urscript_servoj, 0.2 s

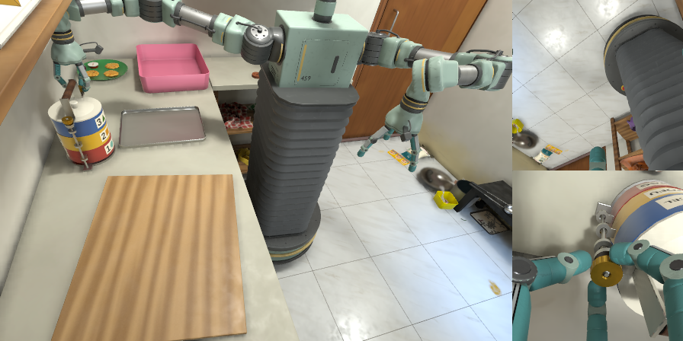R joints 67 120 -80 56 -108 106 95, 4 -812 210, 0 -1 -100, 98 -19 0, 24, tips 0 -15 143, 20 8 146, -21 12 147. L joints 102 32 -89 112 -116 114 -48, 438 114 237, 0 0 -100, 0 -100 0, 142, tips 0 82 147, 71 -41 147, -71 -41 147. Torso joints 361. Base. Camera 987 -434 732, -70 20 -69, 18 98 10
servoj([1.1640, 2.0903, -1.3964, 0.9853, -1.8905, 1.8436, 1.6578]) # right
rq_move(211) # right
set_thumb([0.000, -0.015, 0.143]) # right
set_index([0.020, 0.008, 0.146]) # right
set_middle([-0.021, 0.012, 0.147]) # right
servoj([1.7748, 0.5577, -1.5458, 1.9478, -2.0201, 1.9945, -0.8310]) # left
rq_move(0) # left
set_thumb([0.000, 0.082, 0.147]) # left
set_index([0.071, -0.041, 0.147]) # left
set_middle([-0.071, -0.041, 0.147]) # left
set_torso([0.361])
set_base([0.000, 0.000, 0.0000])

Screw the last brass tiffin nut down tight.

servoj([1.1270, 2.0733, -1.4024, 0.9442, -1.8419, 1.8216, 1.0827]) # right
rq_move(200) # right
set_thumb([0.000, -0.019, 0.144]) # right
set_index([0.023, 0.010, 0.145]) # right
set_middle([-0.023, 0.014, 0.146]) # right
servoj([1.7740, 0.5552, -1.5468, 1.9449, -2.0207, 1.9941, -0.8315]) # left
set_base([0.000, 0.000, 0.0003])
